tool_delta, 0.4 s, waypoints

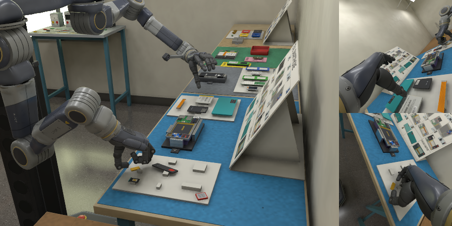R -113 513 808, 0 100 0, 93 0 36, 18, tips 17 24 106, 17 70 108, 7 44 74, -10 40 66, -21 39 59. L 107 411 1250, 22 64 -74, -19 77 61, 96, tips 15 12 123, 21 -106 124, 4 -106 125, -13 -107 122, -28 -104 102. Base. Camera 528, -2 40 91, 100 4 0

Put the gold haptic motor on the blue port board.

R501500512500500500499t500500500i500500500m500500500r500500500l500500499 L500500500 B500500500
